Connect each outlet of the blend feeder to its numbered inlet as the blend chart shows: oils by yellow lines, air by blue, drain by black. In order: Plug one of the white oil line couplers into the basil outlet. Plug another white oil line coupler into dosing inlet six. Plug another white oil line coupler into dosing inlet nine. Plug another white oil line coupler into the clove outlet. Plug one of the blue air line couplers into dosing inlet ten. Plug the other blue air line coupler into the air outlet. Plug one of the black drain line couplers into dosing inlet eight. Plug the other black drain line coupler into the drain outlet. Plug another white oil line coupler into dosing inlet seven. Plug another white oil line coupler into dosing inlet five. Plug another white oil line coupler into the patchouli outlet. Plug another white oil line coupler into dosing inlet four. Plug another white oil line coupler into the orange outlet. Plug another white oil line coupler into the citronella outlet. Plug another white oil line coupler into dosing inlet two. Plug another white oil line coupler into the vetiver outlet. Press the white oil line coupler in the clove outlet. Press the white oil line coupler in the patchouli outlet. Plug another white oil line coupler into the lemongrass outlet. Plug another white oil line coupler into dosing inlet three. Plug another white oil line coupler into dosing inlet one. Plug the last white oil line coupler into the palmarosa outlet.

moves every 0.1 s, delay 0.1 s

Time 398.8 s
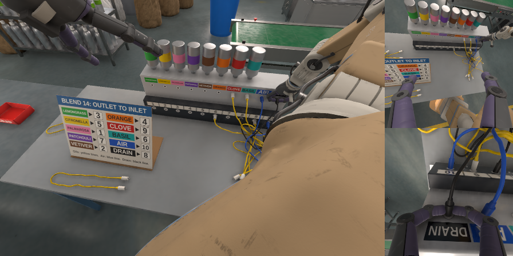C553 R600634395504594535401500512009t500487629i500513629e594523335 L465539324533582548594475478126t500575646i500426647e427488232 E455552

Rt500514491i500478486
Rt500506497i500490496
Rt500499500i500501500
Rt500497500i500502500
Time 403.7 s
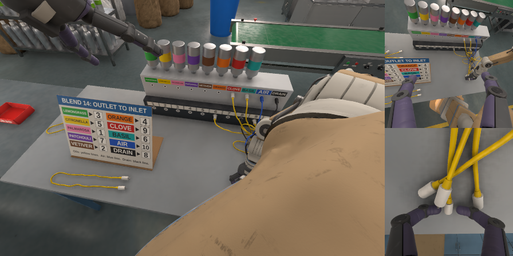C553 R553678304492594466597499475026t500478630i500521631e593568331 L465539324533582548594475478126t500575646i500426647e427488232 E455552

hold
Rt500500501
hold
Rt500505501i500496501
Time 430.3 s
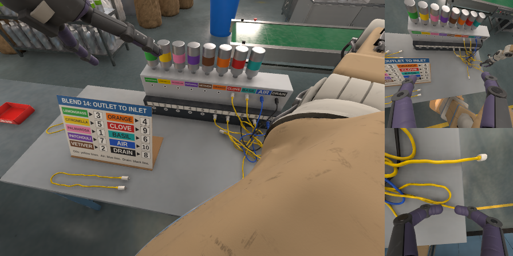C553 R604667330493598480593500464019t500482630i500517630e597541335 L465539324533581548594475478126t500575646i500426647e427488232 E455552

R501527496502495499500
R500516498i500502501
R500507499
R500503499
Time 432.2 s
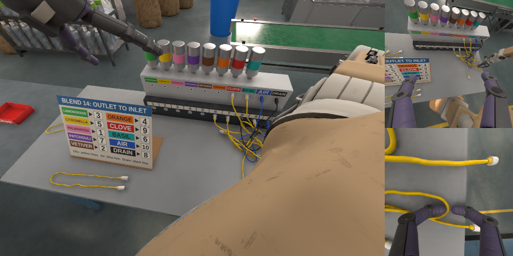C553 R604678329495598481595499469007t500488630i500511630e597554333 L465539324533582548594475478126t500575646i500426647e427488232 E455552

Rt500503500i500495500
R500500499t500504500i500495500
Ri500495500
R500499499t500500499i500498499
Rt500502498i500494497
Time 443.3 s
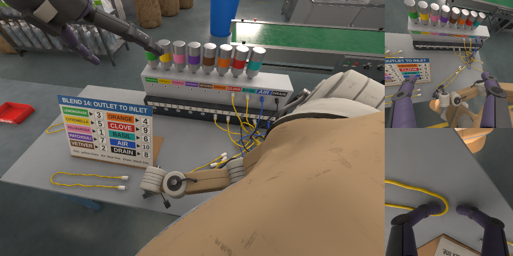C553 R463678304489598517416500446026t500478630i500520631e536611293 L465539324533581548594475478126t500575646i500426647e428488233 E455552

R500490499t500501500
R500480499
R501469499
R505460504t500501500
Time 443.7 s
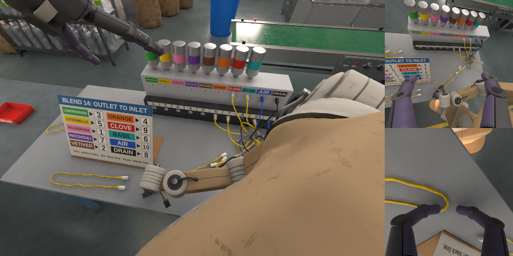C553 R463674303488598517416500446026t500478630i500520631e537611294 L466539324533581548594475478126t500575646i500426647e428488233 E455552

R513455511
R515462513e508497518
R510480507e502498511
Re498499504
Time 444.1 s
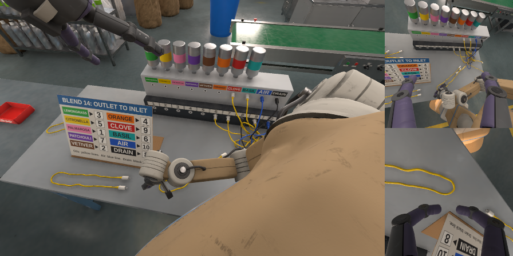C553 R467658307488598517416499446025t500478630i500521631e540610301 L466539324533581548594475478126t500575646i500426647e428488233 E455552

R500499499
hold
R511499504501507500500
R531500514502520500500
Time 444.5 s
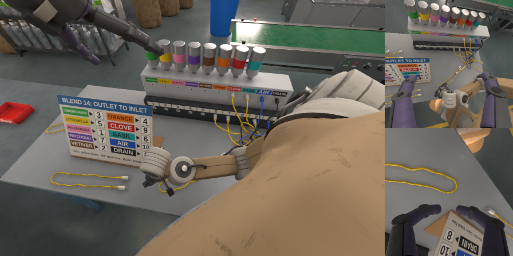C553 R467657308488598517416500446025t500478630i500521631e540610302 L466539324533581548594475478126t500575646i500426647e428488232 E455552

R546501523502529500500
R551501526502532501500
R551501525502532500500
R550501524502532500500
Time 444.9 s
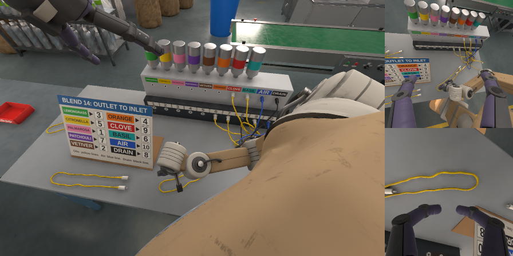C553 R484657316495597523402500479025t500479630i500521631e552607309 L466539324533581548594475478126t500575646i500426647e428488232 E455552

R550500525502533499500
R549500524502532499500
R550501525502532499500
R550501525502531499500
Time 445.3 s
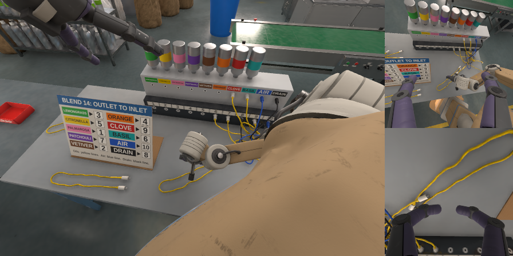C553 R505658327506597525403500526025t500479630i500521631e566603314 L465539324533581548594475478126t500575646i500426647e428488232 E455552

R550501525502532498500
R550501525502532498500
R544507523502531498500
R535518519502529498500
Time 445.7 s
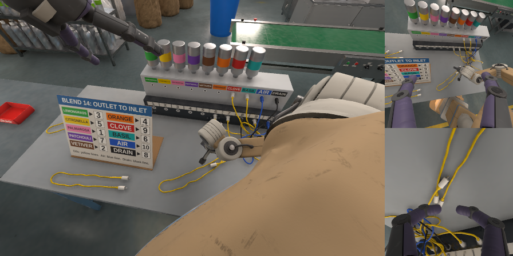C553 R526659338518596521425500566025t500479630i500521631e576600311 L465539324533581548594475478126t500575646i500426647e428488232 E455552

R522520511501521498500
R510511503501510498500
hold
R500499499
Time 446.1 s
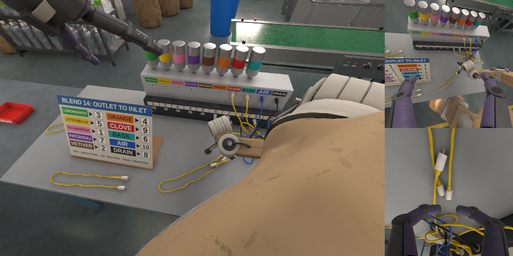C553 R537665344525596515449500586025t500479630i500521631e575602306 L465539324533582548594475478126t500575646i500426647e427488232 E455552

hold
hold
R495506488495500497500
R490513478490499494500
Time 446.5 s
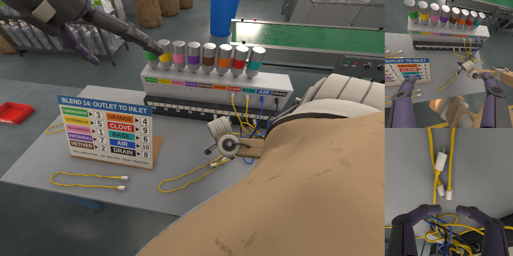C553 R537666344526595515448501586025t500479630i500521631e575602306 L465539324533582548594475478126t500575646i500426647e427488232 E455552

R488515474488499493500
R489515475488500494500
R492514483492500496500
R497511493
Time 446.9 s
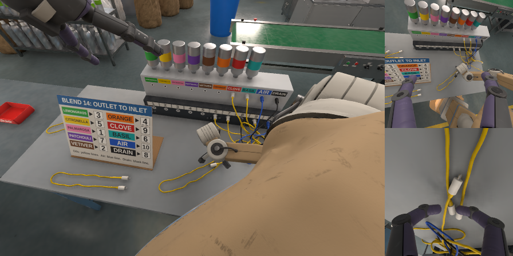C553 R533673334535594499449520584025t500479630i500521631e567606305 L465539324533582548594475478126t500575646i500426647e428488232 E455552

R500508498
R500505500
R497502504
R493500508
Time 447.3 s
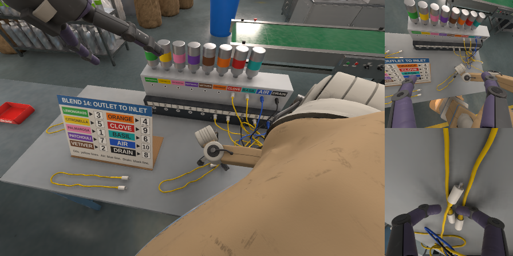C553 R532676334536593499449521583024t500479630i500519630e563608303 L465539324533581548594475478126t500575646i500426647e428488232 E455552

R491499511i500503501
R491499512500500500500
R491499512i500505502
R491498510
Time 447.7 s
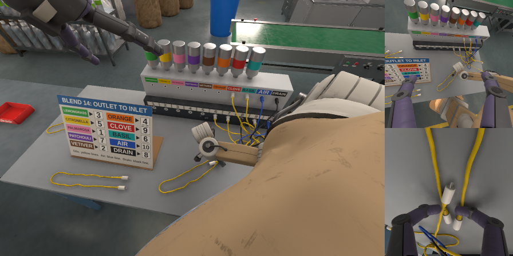C553 R529677338535593498449521583023t500479630i500518629e559608304 L465539324533582548594475478126t500575646i500426647e428488232 E455552

R495493506i500506503
R499488503501500501500e502496511
R504483507505500503500i500504502e513494511
R507480514510500506500i500500501
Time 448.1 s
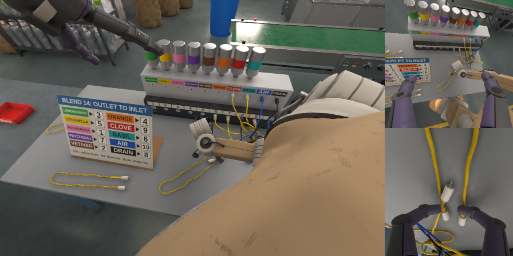C553 R527674341534594500448519583028t500479630i500523632e557608307 L465539324533582548594475478126t500575646i500426647e428488232 E455552

R510484522512500507500i500498499
R510490525511500507500
R507495517507500504500i500498499
hold
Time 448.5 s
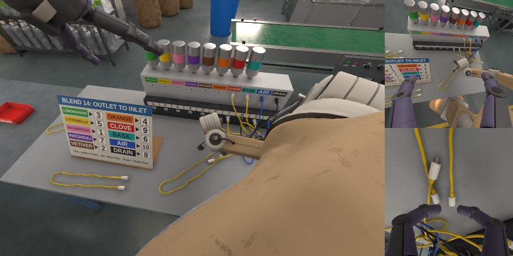C553 R530669351525596514447501585027t500479630i500522631e564606307 L465539324533582548594475478126t500575646i500426647e428488232 E455552

hold
hold
R499508503495495495500
R498517507489491492500
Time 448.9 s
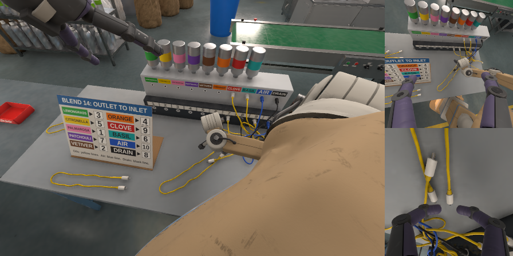C553 R531669352525596515447501585026t500479630i500521631e565606306 L465539324533581548594475478126t500575646i500426647e428488232 E455552

R497518505491493494500
R498514500
R500508498500499500500
R501504498500499500500
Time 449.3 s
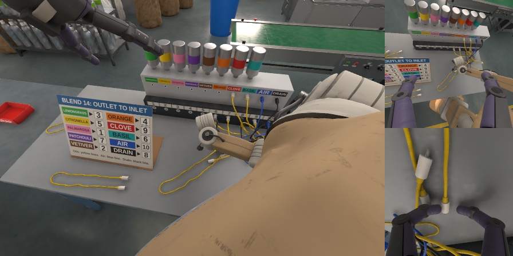C553 R530676354531595507441514579026t500479630i500521631e555608305 L465539324533582548594475478126t500575646i500426647e428488232 E455552

R499501501500497500500
R496501504501495501500
R493501506507492505500
R493501506511492509500
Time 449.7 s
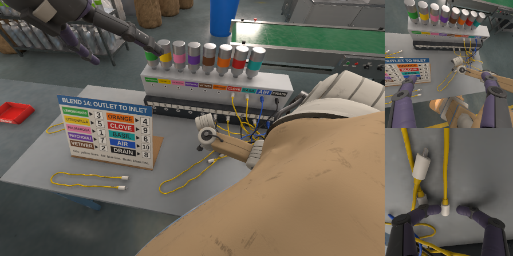C553 R529677356530595509437513576026t500478630i500521631e553609305 L465539324533581548594475478126t500575646i500426647e428488232 E455552

R497500502509495507500
R501500498504500503500t500504500i500495500
Ri500495500
Rt500504500
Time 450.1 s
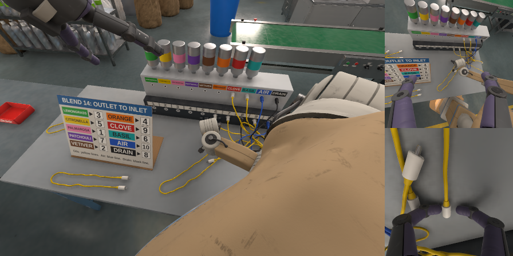C553 R528678357522596520432500574021t500480630i500519630e555610298 L465539324533581548594475478126t500575646i500426647e428488232 E455552

R500500499t500503500i500496500
Ri500496500
Rt500502501i500496501
Rt500501499i500496498
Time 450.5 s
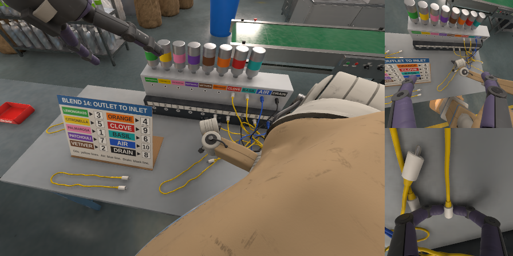C553 R528678357522596520432500574013t500484629i500514630e555610297 L465539324533582548594475478126t500575646i500426647e428488232 E455552

Rt500508495i500485491
Rt500515490i500476483
Rt500515490i500477483
Rt500514493i500480488
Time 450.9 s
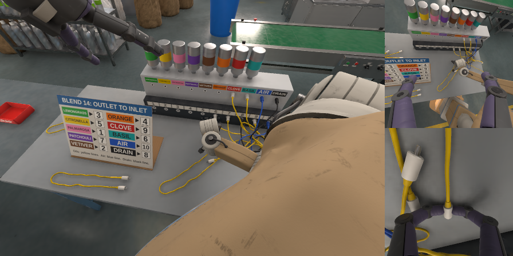C553 R528678357522596520432500574009t500485628i500511628e555610297 L465539324533582548594475478126t500575646i500426647e428488232 E455552

Rt500510496i500486493
Rt500507498i500488495
Ri500488494
Rt500510495i500485491
R499495500501499500500t500513493i500481488
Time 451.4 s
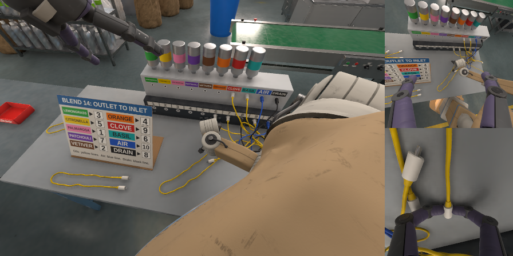C553 R528678357522596520432500574010t500485629i500512630e555610297 L465539324533581548594475478126t500575646i500426647e428488232 E455552

R494475503501493500500t500515491i500478485
R487455508500486500500t500514492
R475454517499477500500t500510495i500483490
R465466529499470500500t500512493i500480487
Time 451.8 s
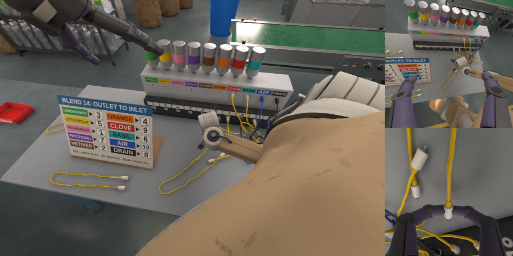C553 R524667359519595523423499564009t500486629i500512629e560608303 L465539324533581548594475478126t500575646i500426647e428488232 E455552

R465482544500467500500t500514491i500478485
R474496555500468500500t500516490i500475483
R488508560500478500500t500517488i500473480
R498513557501488500500
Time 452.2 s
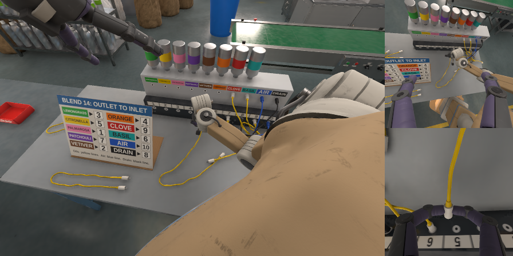C553 R511662379508596528403501524009t500486629i500512629e548608308 L465539324533581548594475478126t500575646i500426647e428488232 E455552

R501509536t500517489
hold
hold
Rt500514492i500477485
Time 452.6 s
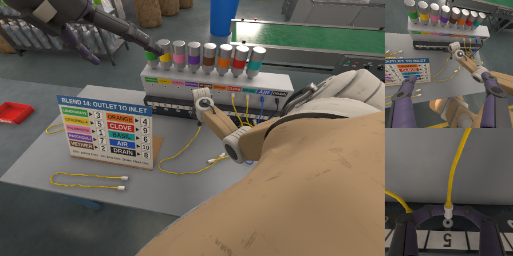C553 R511666392506596529402501518009t500486628i500512629e537604314 L466539323533582548594475478126t500575646i500426647e428488231 E455552

R500498499t500510494i500482489
Rt500507497i500487493
hold
hold
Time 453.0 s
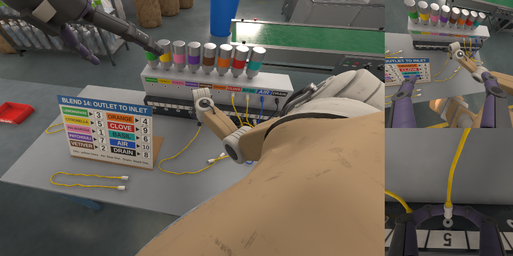C553 R511665392506595529402500518010t500485629i500512630e537604314 L465539324533582548594475478126t500575646i500426647e428488232 E455552

hold
hold
hold
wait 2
R500498500
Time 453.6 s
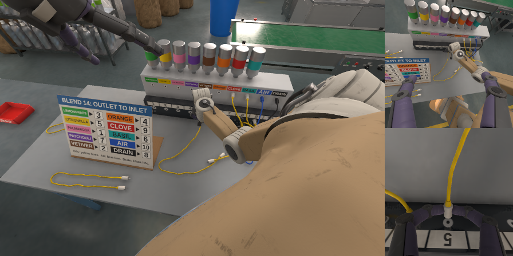C553 R511665392506595529402500518010t500485630i500512630e537604314 L465539324533581548594475478126t500575646i500426647e428488232 E455552

R501497503498500501500
R501497507497501501500
R501497509
R502498508
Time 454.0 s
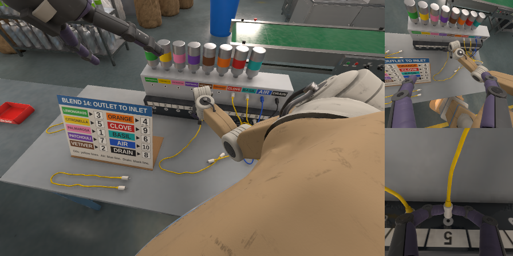C553 R511665394505596527402500519010t500485630i500512630e535603316 L465539324533581548594475478126t500575646i500426647e428488232 E455552

R502498507
R502497507t500509495i500486492
R502497508t500511493i500483489
R502497509t500513492i500480487
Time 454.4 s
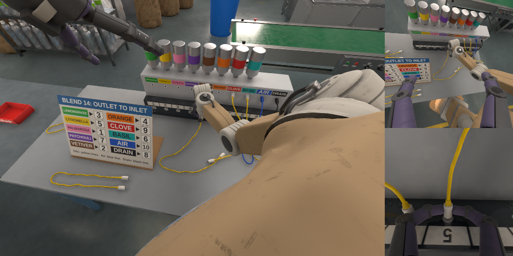C553 R512665397505596526402500519010t500485630i500512630e534601320 L465539324533581548594475478126t500575646i500426647e428488232 E455552

R502497511501500500500t500515491i500478485
R502497511t500516490i500476483
R502497508t500518488i500474481
hold
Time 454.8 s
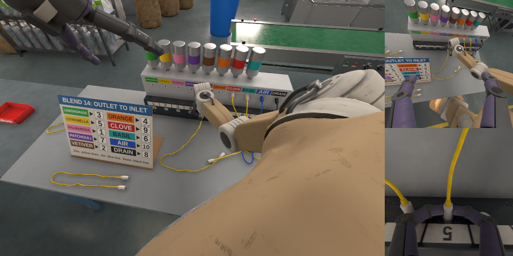C553 R512666399506596526402501519009t500486629i500511628e533600322 L465539324533581548594475478126t500575646i500426647e428488233 E455552

R501497504
R501497502t500517489
R501497502501500500500
hold
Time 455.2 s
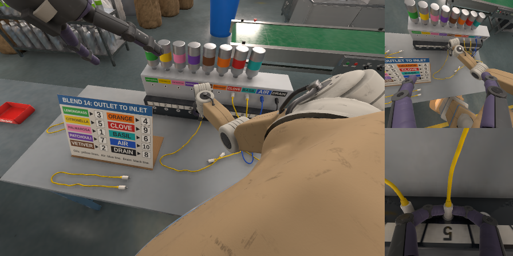C553 R512666399506596527402500519009t500486628i500511629e534600321 L465539324533581548594475478126t500575646i500426647e428488233 E455552

hold
hold
R500498499500500500500
hold
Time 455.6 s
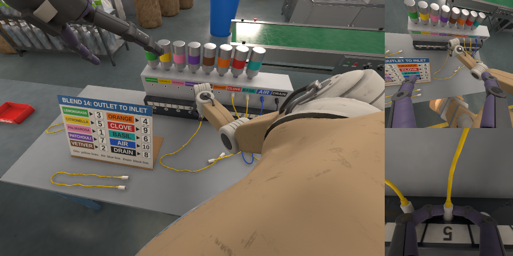C553 R512666399506596527402501519009t500486628i500511629e534601321 L465539324533581548594475478126t500575646i500426647e428488233 E455552

hold
hold
R500498498
hold
